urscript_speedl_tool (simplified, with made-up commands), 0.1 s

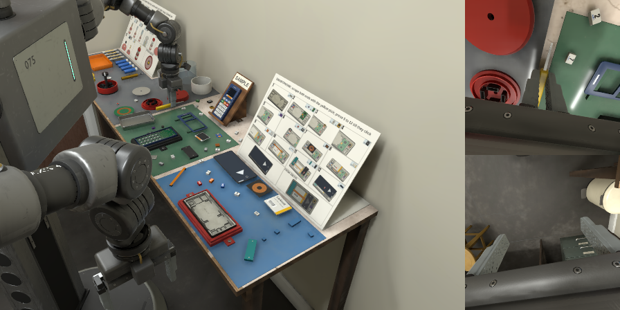R -163 619 422, 0 100 0, 81 0 59, 110. L -242 770 1393, -4 100 -2, 55 1 -84, 11. Base. Camera 797, 0 60 80, 100 0 0

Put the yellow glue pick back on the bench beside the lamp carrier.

right: speedl(in_tool([0.000, 0.000, 0.000, 0.00, 0.00, 0.00]), a=5)
right: rq_move(0)
left: speedl(in_tool([0.000, 0.000, 0.000, 0.00, 0.00, 0.00]), a=5)
left: rq_move(255)
set_base([0.000, 0.000, 0.00])
